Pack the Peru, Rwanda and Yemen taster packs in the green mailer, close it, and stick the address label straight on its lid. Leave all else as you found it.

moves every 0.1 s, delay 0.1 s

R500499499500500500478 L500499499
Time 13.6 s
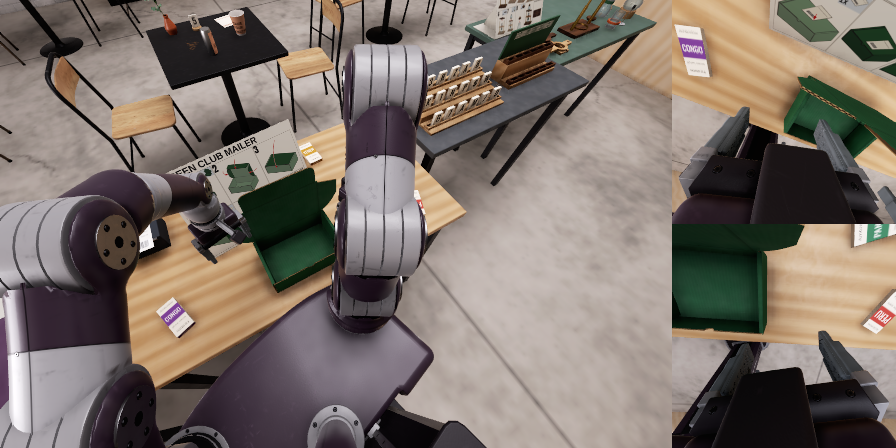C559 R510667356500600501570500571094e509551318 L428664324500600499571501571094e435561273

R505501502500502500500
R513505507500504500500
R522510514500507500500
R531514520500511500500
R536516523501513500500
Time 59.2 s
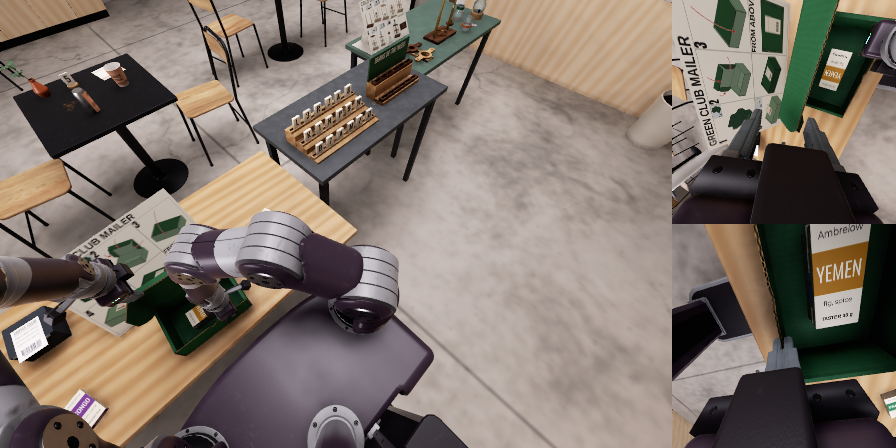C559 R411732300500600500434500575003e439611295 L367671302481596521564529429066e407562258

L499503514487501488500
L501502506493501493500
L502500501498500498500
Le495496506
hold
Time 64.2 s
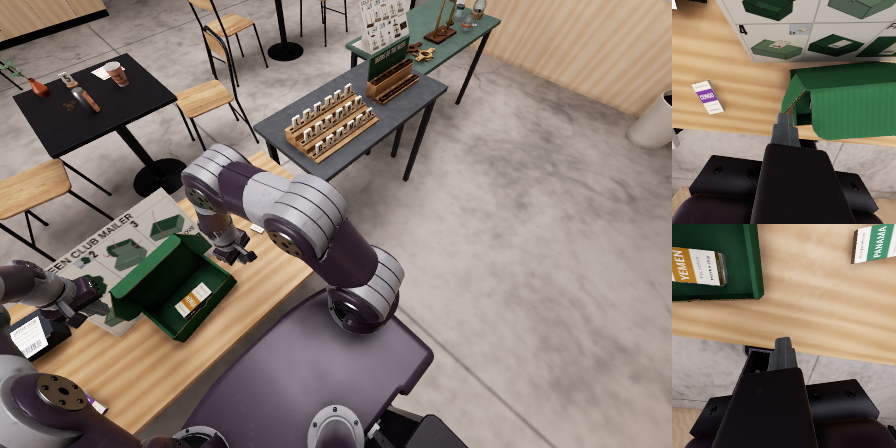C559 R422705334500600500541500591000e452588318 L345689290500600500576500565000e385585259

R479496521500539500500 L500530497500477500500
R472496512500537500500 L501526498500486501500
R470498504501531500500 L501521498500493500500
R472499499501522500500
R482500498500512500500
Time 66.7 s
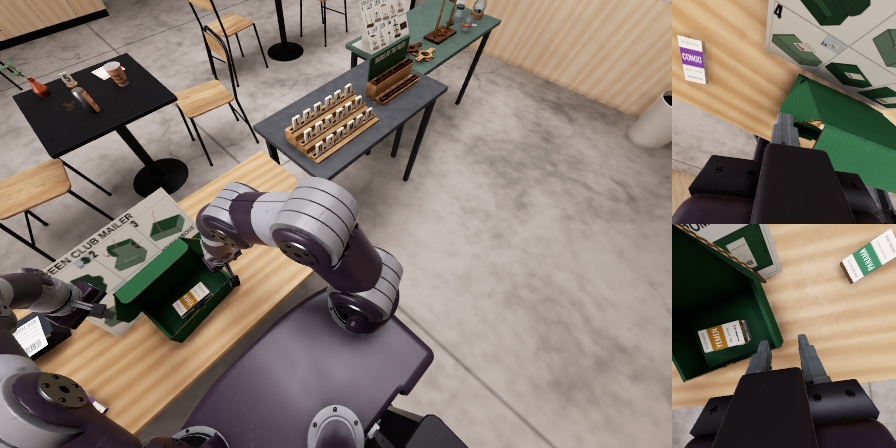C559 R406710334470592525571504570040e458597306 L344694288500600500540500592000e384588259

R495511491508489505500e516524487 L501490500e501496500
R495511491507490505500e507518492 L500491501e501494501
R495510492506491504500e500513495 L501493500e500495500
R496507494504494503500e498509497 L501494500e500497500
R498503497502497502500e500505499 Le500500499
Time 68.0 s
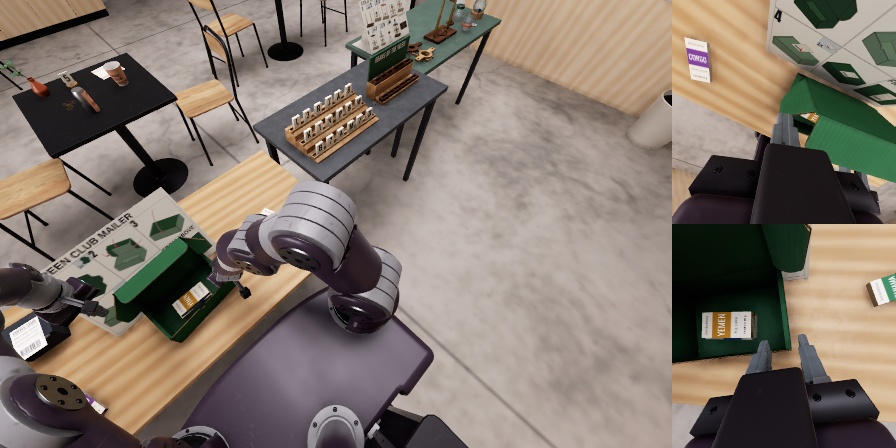C559 R402716329456585529555499583040e465609299 L344689288500600500541500591000e385583258

hold
hold
R498509503500502501500 L502488499
R494520507500503500500 L504478499500503501540
R491526510500503500500 L509476502500512501540
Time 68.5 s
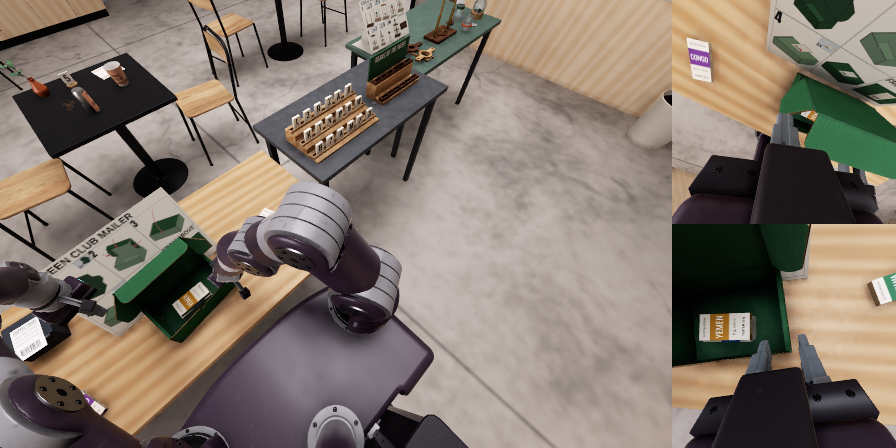C559 R401719330457585530557500582040e464611299 L344686288500600500541500591000e385582258

R489527511 L514478506499522501538
R491523509500501501500 L516485508499528502500
R493517507e488517506 L516492508499531502500e506494503
R495510504e489509505 L516496508499531502500e509494505
R498505501500500500468 L516498509500531502500
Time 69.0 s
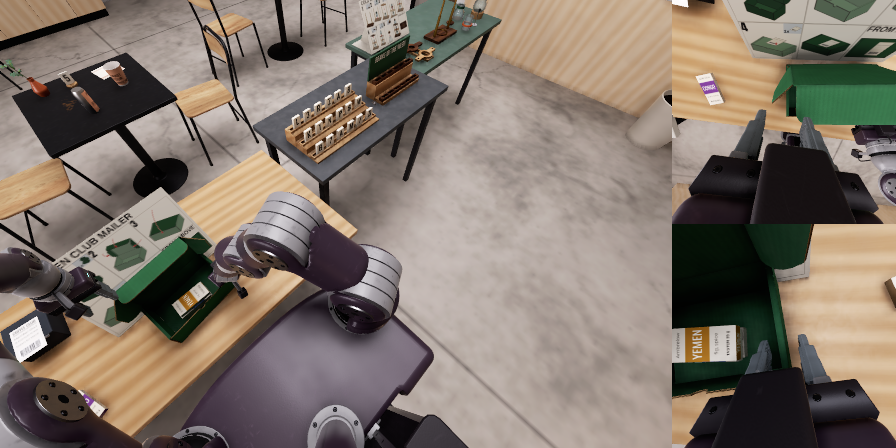C559 R396731335457585531559500581040e457624303 L351678291497600500577502563050e392573258

R500501500 L516499508500530502500
L516499509500530503500
L516499509500530503500
R502499499 L517500509499531502500
R506499496500501500500 L517500508499531502500
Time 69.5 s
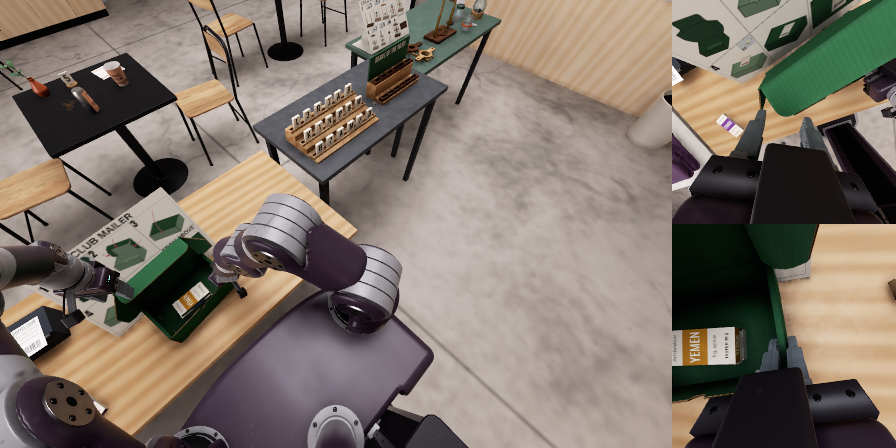C559 R395732335457585531559500581013e456625304 L358678296493600503598506516050e397570261

R512499492500503500500 L517501508500530503500
R516499488500504500500 L517501508501530503500
R519499486501504500500 L517501508500530502500
R520500485500504500500 L516500508500530502500
R520500485500505500500 L516500509500529502500
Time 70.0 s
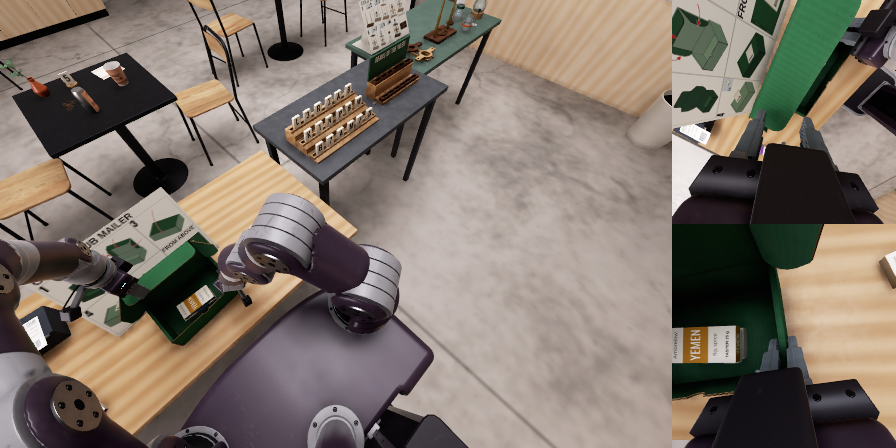C559 R402732330459585534564500577013e459623300 L367679301491599507588511454050e402568263

R520499486500505500500e505495491 L514501507500523502500
R519500486500504499500e500493492 L510501504500516502500e501500504
R517500488500503499500e498493493 L505500502500509501500e502502500
R514499490500503500500e499496495
R509499493e499498497 L502499499
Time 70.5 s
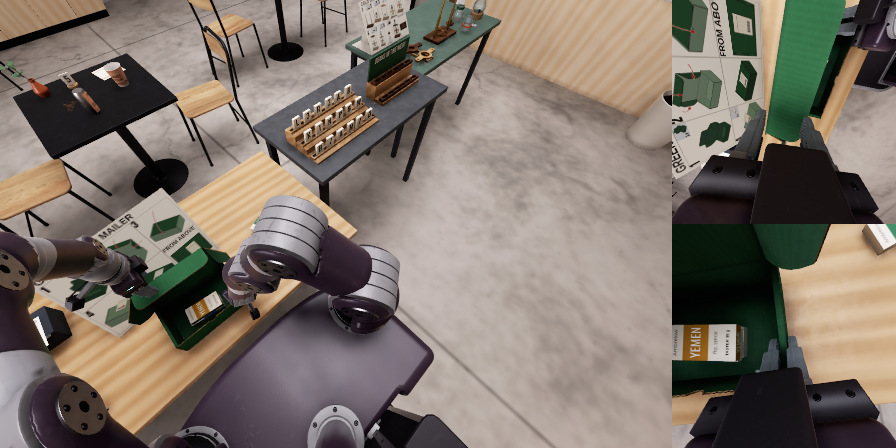C559 R412733323462585537570500571013e462621295 L372680304492599510569513428050e404569265

hold
hold
hold
L497510506500502500500
L494521511500504500500
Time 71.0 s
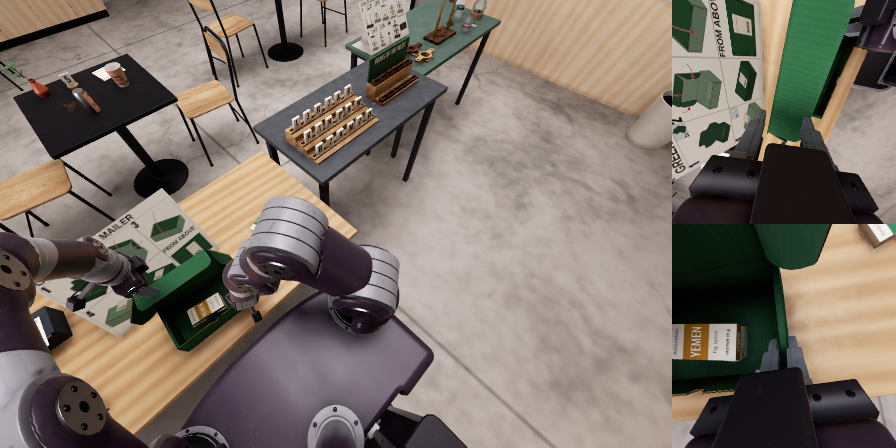C559 R413734322462585538571500571013e462621294 L372681304492599510569513429050e404569265

L496522507
L500518501
L502516499
L501515500501500501495
L500513501
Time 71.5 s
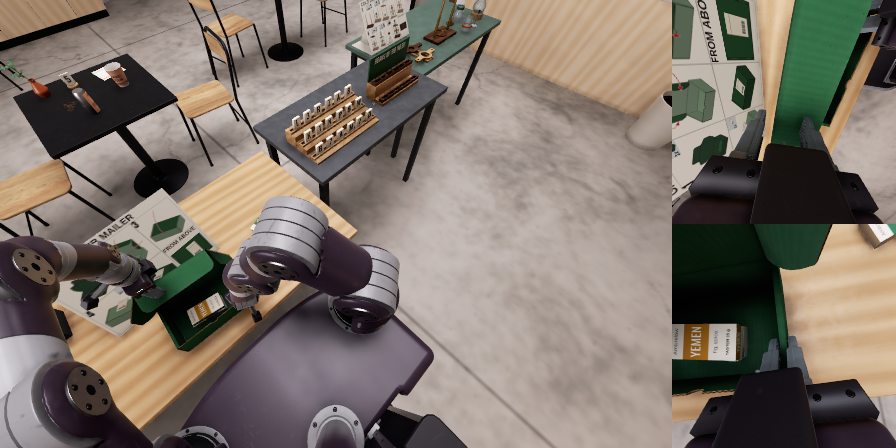C559 R413734322462585537571500571013e462621294 L371692307492599510566513426050e401578269

L500512501500500500488
L499510502
L498508503500500500490
L498507503
L498505503501500501490
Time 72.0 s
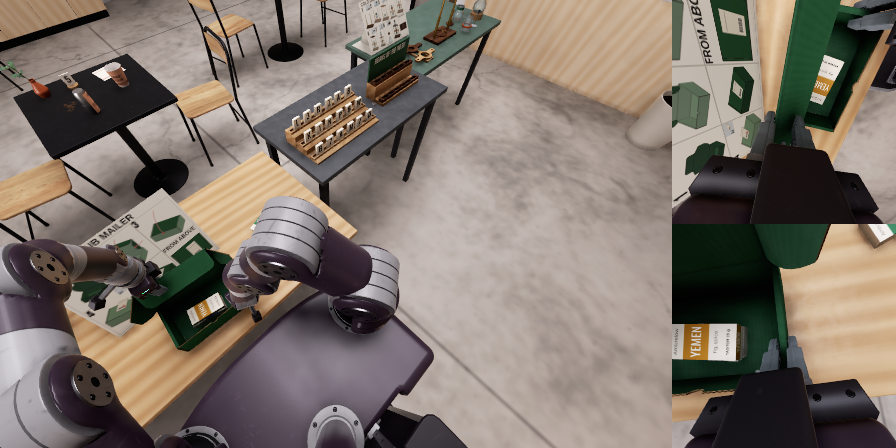C559 R413734322462585538571500571013e462621294 L370697308492599510566512426026e399584271

L498506503
L498506502500500500491
L500507501
L501507500499500499495
hold
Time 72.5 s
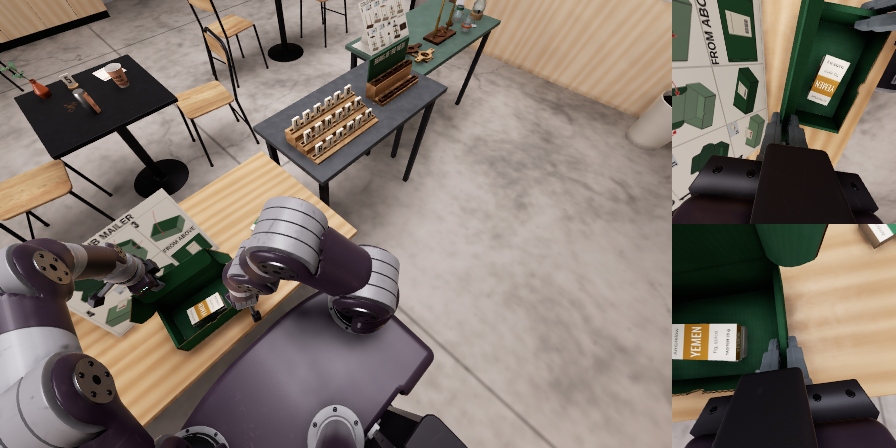C559 R412734322462585538571500571013e461621294 L368697310491599511566514426009e398585272

hold
hold
L500500500500500500500
L500500500500500500496
hold
L501500500501500500505
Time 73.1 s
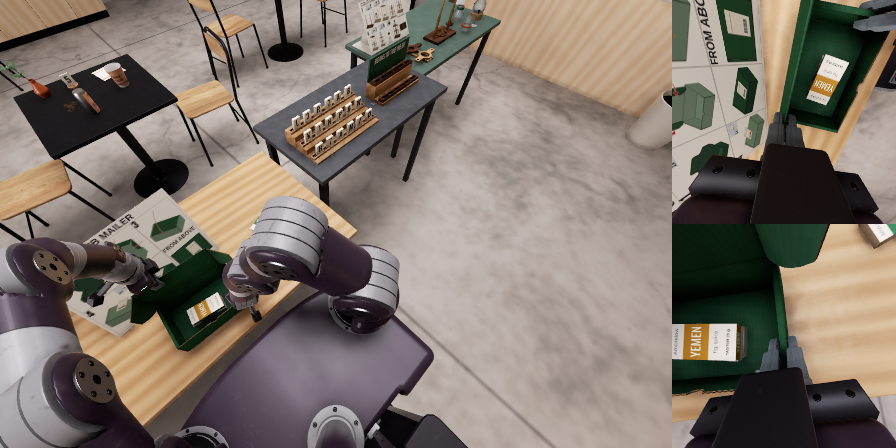C559 R413734322462585538571500571013e462621294 L368697310492599510566512426006e399585272

hold
L501499499500500500495
hold
hold
hold
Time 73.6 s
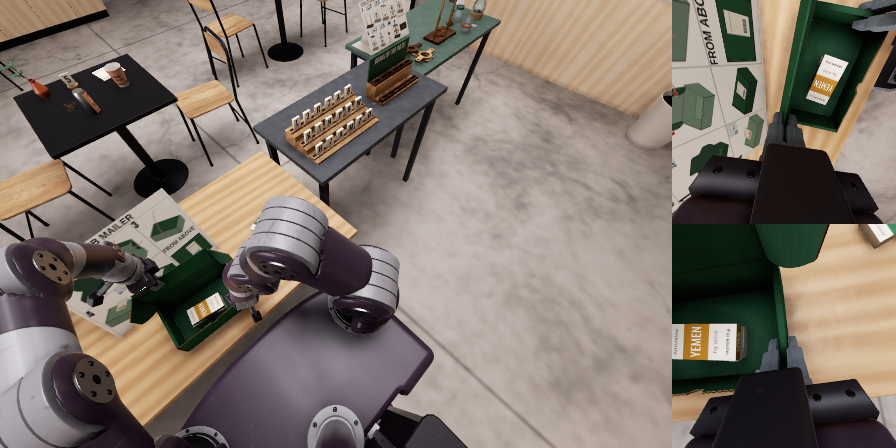C559 R413734322462585538571500571013e462621294 L368697310492599509566512426007e399585272

L501499499500500500500
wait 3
L501499500500500500540
L501499500500500500540
L501499500501500501540
L501500499501500501517
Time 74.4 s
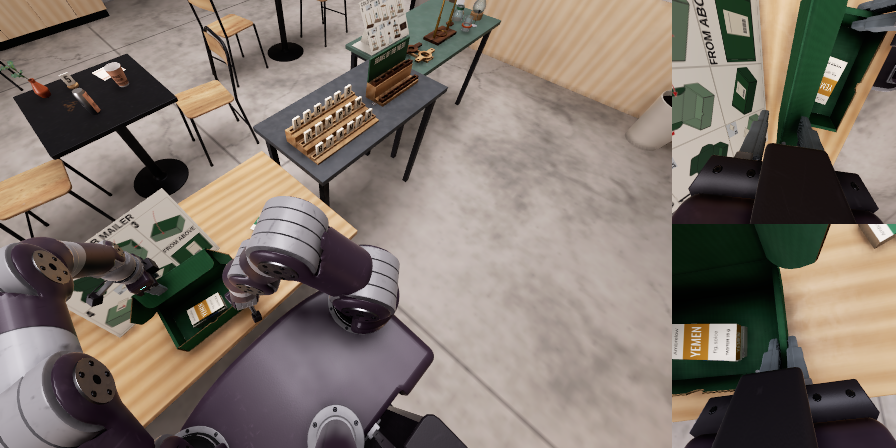C559 R413734322462585538571500571013e462621294 L368697310493599509566511426047e399585272

L501500499500500500500
hold
hold
L504497497501500501500
L508493492
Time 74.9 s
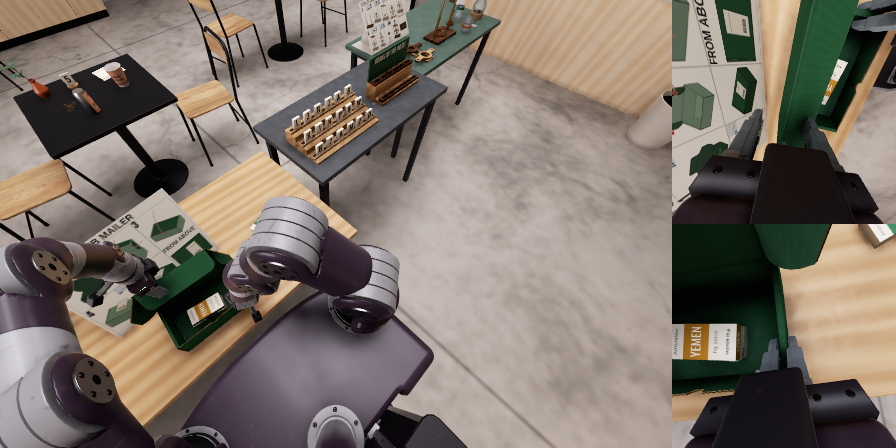C559 R413734322462585538571500571013e462621294 L368697310492599509566512426060e399585271

L509487490
L507481492
L503477493
R501499500500500500523 L499476493
L490477489499491499500
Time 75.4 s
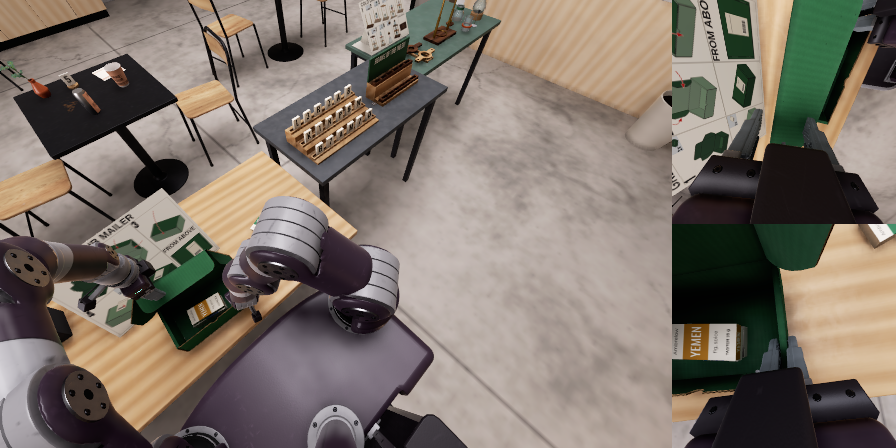C559 R413734322462585538571500571013e462621294 L371689306491599510566513426060e402576268

L479480485499478497460
R504492496 L473487483498468496460
R508483492e500481496 L472495484498464495460e491504497
R514476495494502494500 L472499485498463495476
R520471500486505488500 L472501484498462495500
